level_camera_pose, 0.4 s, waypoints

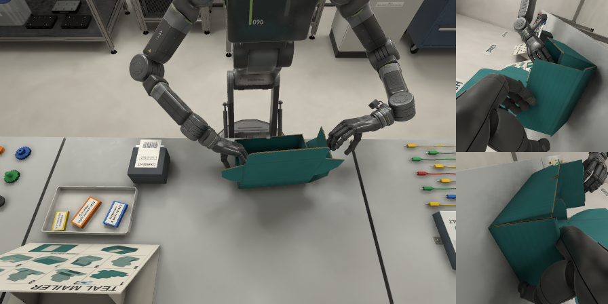R 20 866 444, 21 80 -56, 98 -13 18, 27, tips 15 26 124, 21 68 125, 5 68 125, -12 68 122, -28 70 109. L 360 777 476, -39 74 -55, 92 36 -16, 52, tips 15 -13 124, 21 -80 125, 4 -80 125, -13 -81 121, -27 -83 109. Base. Camera 1740, -1 86 51, 100 2 0
R505716361521580444598487518027t500500500i500500500m500500500r500500500l500500500 L590694369461574445592536484052t500500500i500500500m500500500r500500500l500500500 B500500500

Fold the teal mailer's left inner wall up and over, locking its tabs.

R505719361520579442598489518027m500501500 L577694368458573446590539483052t500499500m500499500
